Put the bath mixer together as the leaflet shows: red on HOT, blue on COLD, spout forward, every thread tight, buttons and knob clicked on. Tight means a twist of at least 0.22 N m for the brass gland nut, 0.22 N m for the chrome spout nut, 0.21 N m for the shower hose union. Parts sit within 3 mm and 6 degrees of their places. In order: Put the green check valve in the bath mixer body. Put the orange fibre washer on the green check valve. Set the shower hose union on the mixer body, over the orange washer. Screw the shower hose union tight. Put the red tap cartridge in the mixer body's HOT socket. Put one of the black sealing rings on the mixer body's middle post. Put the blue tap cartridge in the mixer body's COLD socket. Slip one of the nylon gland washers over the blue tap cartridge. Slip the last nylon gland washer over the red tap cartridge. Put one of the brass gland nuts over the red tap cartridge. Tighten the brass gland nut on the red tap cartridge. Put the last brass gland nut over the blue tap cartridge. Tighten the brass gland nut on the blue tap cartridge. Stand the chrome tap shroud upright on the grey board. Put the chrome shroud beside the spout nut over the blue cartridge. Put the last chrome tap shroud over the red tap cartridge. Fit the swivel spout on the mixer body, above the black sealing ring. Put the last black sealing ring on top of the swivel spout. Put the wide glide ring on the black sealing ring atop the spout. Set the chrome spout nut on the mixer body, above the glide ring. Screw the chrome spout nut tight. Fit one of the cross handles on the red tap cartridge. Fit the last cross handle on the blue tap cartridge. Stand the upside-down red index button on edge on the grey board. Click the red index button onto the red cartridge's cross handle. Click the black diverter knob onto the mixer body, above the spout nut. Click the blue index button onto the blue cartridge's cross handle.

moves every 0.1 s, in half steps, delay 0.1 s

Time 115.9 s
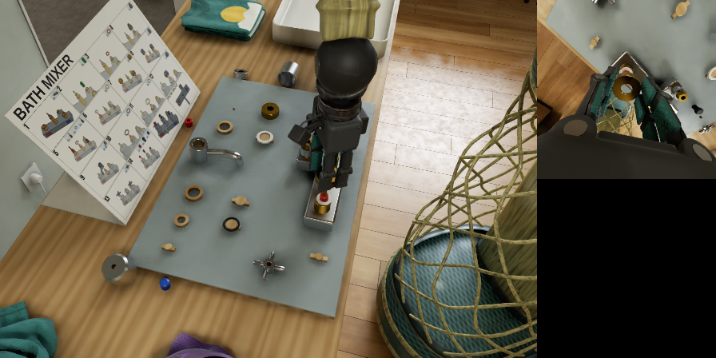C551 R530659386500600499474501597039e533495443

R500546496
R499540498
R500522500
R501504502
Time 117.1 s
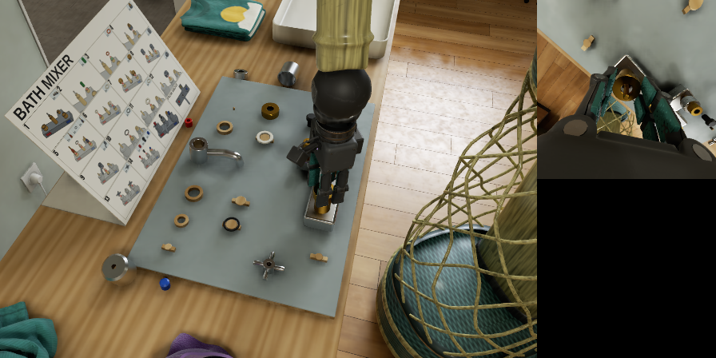C551 R530670386500600500474500597039e532502434

R500510500e499508491
R500510500e499508491
R500510500e499506491
R500510500e499506491
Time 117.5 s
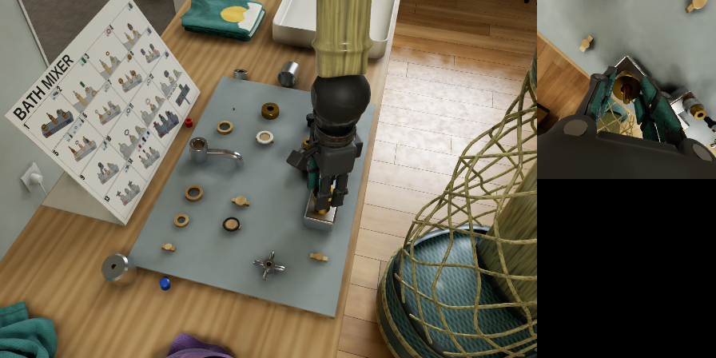C551 R530673386500600500474500597039e531504432

R502510499e499508491
R503508501e501506490
R500508500e501506490
R502512499e497510492
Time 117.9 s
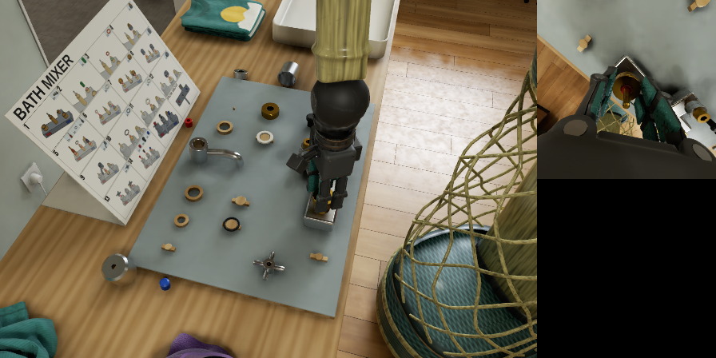C551 R530674386500600500474500597039e531505430

R502516499e496512490
R500500500
hold
hold
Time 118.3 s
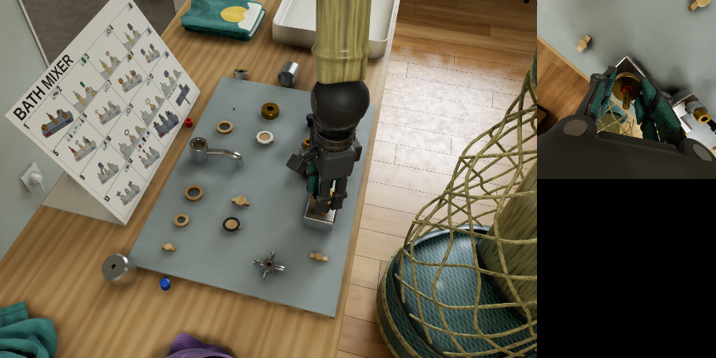C551 R530675386500600500474500597039e531505429

hold
hold
hold
R502498499501516502500
R502498499501536502500
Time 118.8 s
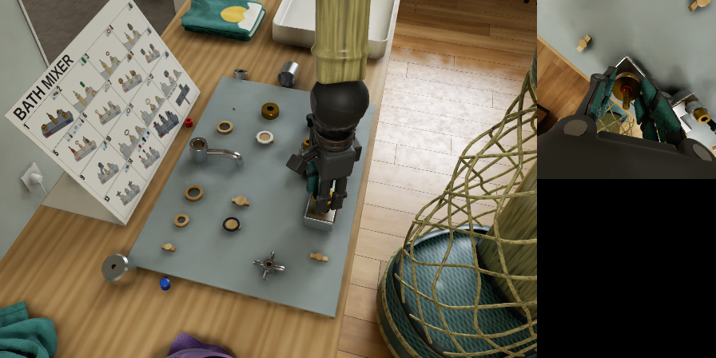C551 R530675386500600500474500597039e531505430

R502498499500564500500
R502498499500590500500
R502498499500602500500e535486447
R502498499500604500500
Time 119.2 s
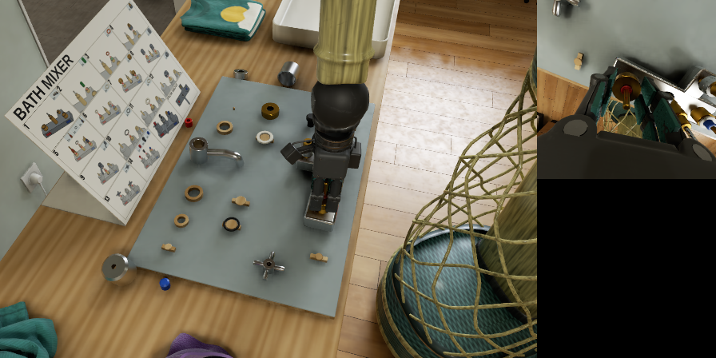C551 R530675386500600500520500598039e537502421

R500498500500604500500
R500498500500604500500
R502498499501604502500e525494465
R502498499501604502500
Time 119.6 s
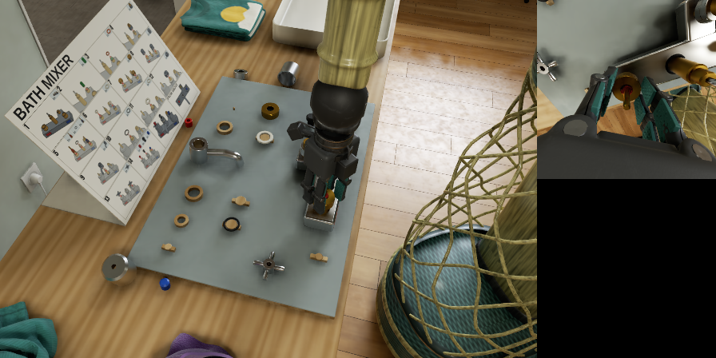C551 R530675386500600500584500554039e543501411

R500498500500604500500
R500498500500604500500
R500498500500602500500
R500498500500596500500
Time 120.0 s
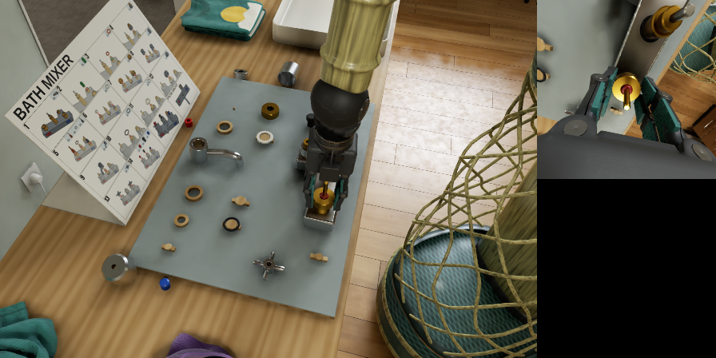C551 R529675386500600500597500477039e548500405

R500498500500560500500
hold
R500498500500502500500
hold
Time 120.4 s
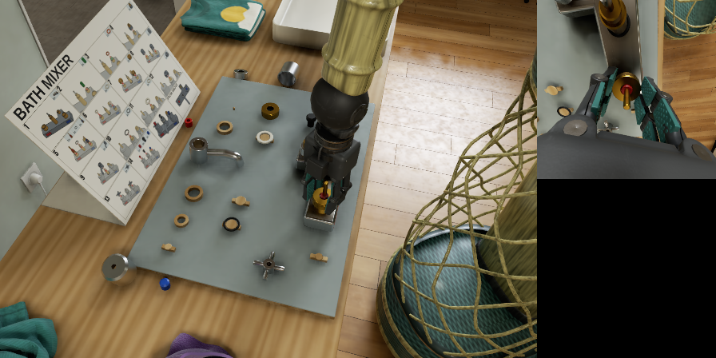C551 R529675386500600500577500436039e550500402

R500498500500500500511
hold
hold
hold
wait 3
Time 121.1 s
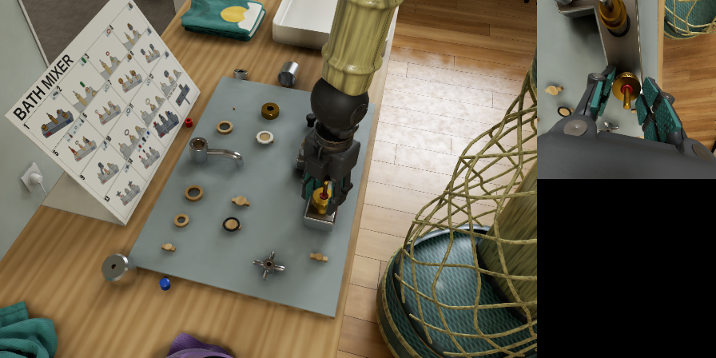C551 R529675386500600500576500436049e550500402

hold
R502500499500492500500
R502500499500460500500
R500500500500424500500
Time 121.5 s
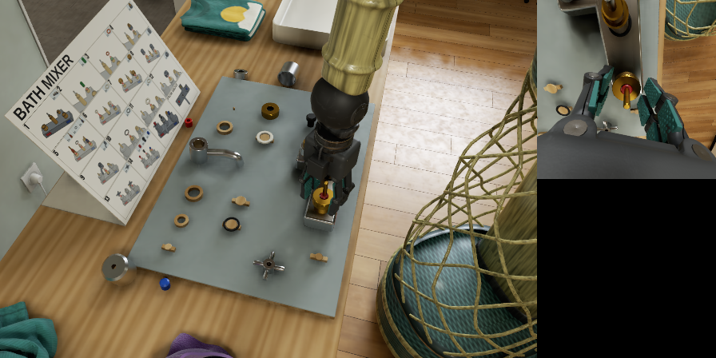C551 R530675386500600500581500441050e550500402

R500500500500404500500
R500500500500398500500
R500500500500398500500
R500500500500398500500
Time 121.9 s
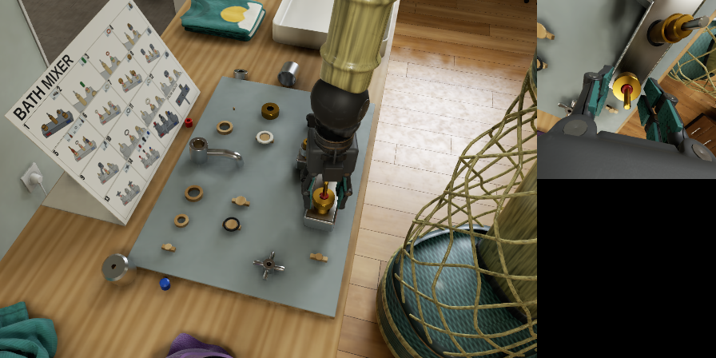C551 R529675386500600500600500510050e547500406

R503500501500396500500
R503500501500396500500e476504534
R500500500500396500500
R498500501500398500500e470508545
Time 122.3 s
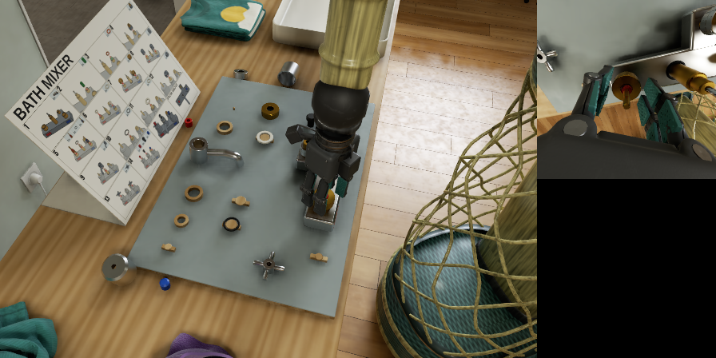C551 R530675386500600500563500578050e543501412

R500500500500398500500
R500500500500398500500e463514554
R502500499500398500500e460518563
R500500500500396500500
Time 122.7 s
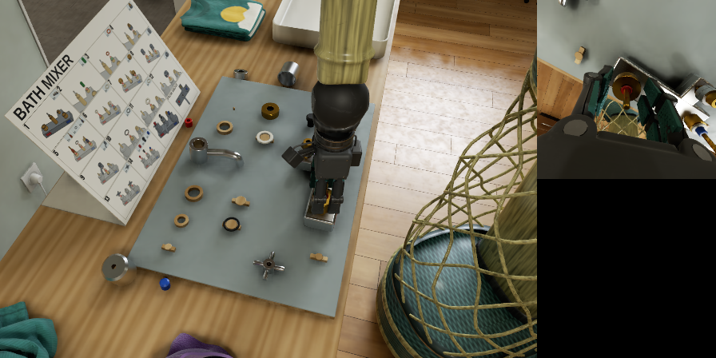C551 R530675386500600500488500599050e536503422

R500500500500396500500e462526564
R500500500500398500500e464528563
R500500500500398500500
R501500502500396500500e473528550
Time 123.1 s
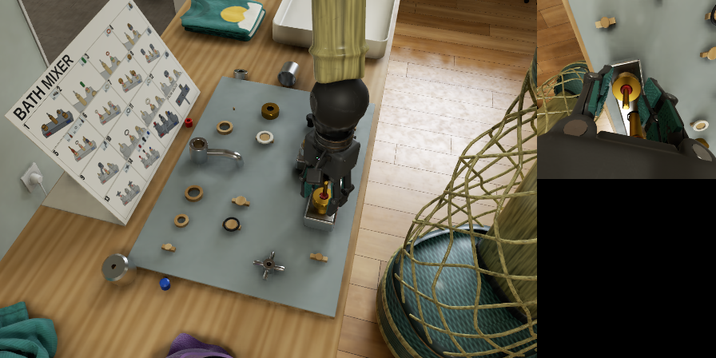C551 R529675386500600500421500562050e527508436

R500500500500396500500e477526545
R502500499500398500500e480524539
R502500499500396500500e484522534
R500500500500396500500e486520530
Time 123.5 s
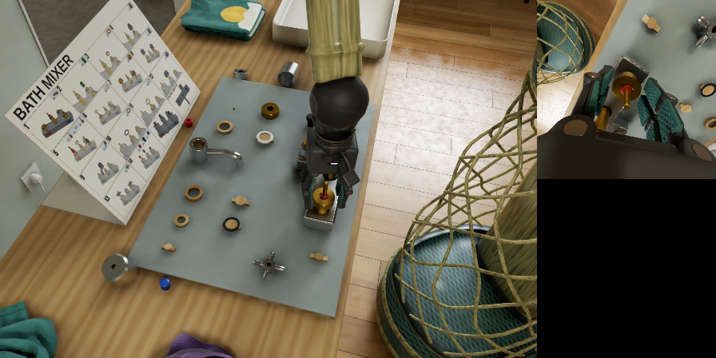C551 R529675386500600500401500487050e522514447

R501500502500396500500e488520526
R500498500500396500500e491514523
R502500499500398500500e491516520
R502500499500400500500
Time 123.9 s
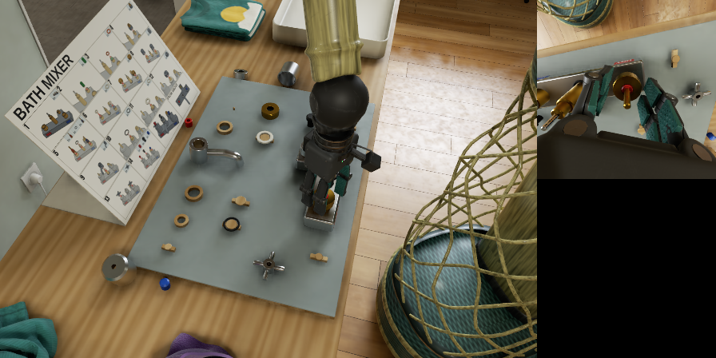C551 R529675386500600500440500420050e519518453

R500500500500400500500e492514517
R500500500500402500500
R500500500500420500500e494510513
R499500498500452500460
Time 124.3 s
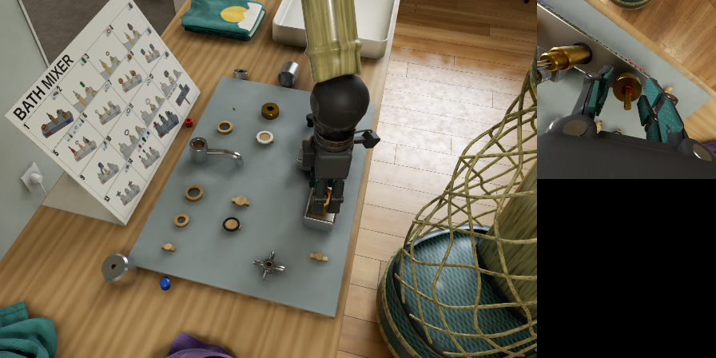C551 R530675386500600500509500400050e518521456

R502500499500476500460
R502500499500490500460
R501500502500496500490
R501500502500500500490
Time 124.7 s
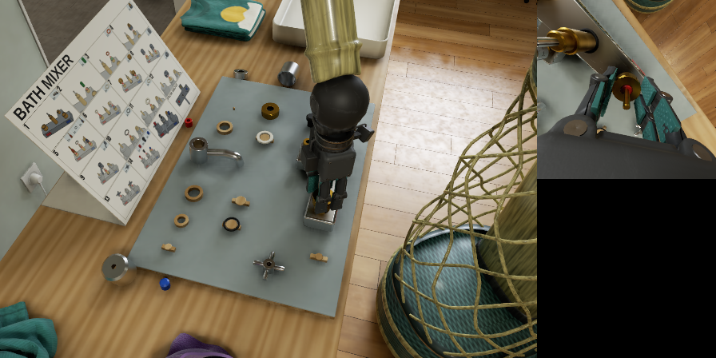C551 R529675386500600500527500404039e517521457

R501500502500500500490
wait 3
R501500502500544500500e502498496
R501500502500588500500
R501500502500602500500e506490487
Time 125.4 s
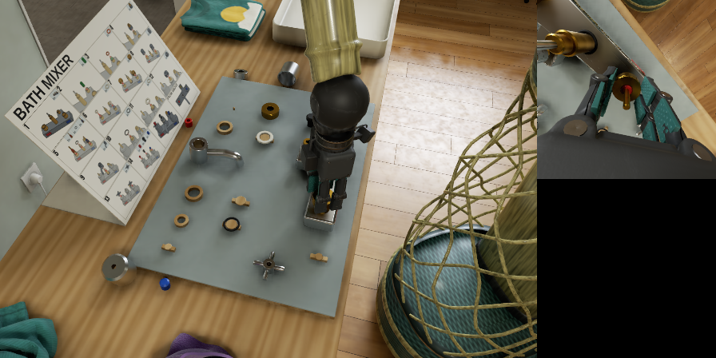C551 R529675386500600500515500401039e517521457

R501500502500604500500
R501500502500602500500e506488484
R501500502500602500500
R501500502500602500500e509486480
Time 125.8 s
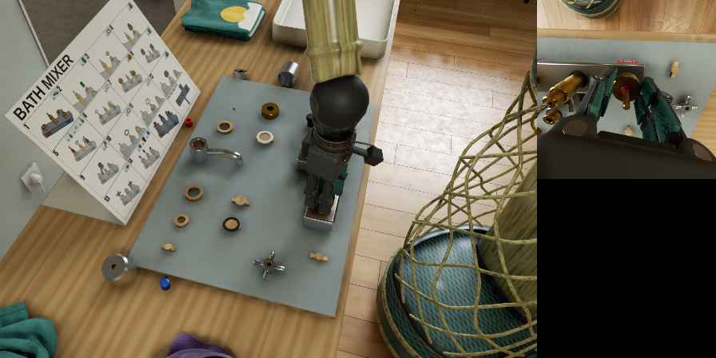C551 R529675386500600500442500419039e519519453

R501500502500602500500
R501500502500602500500e513482473
R501498502501602502500e514480470
R501498502501604502500
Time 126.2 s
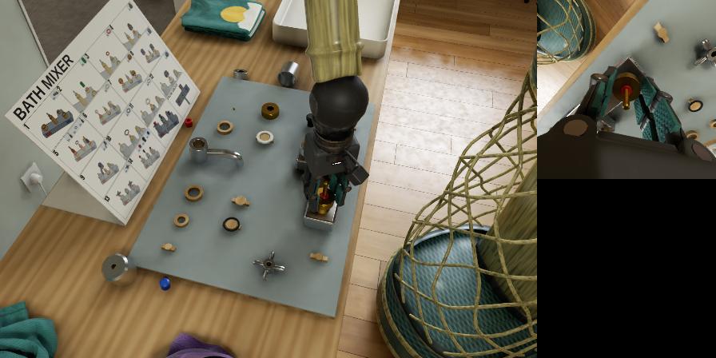C551 R529675386500600499402500482039e521515448

R500498500500606500500
R500498500500608500500e525474453
R500498500502606499500
R500498500502606499500e531474445
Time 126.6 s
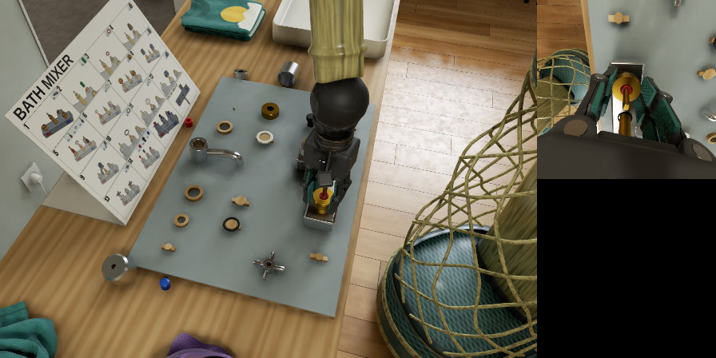C551 R529675386500600499419500558039e525510440

R500498500500606500500e536472437
R502498499501606502500e538474436
R500498500501608502500
R500498500500606500500
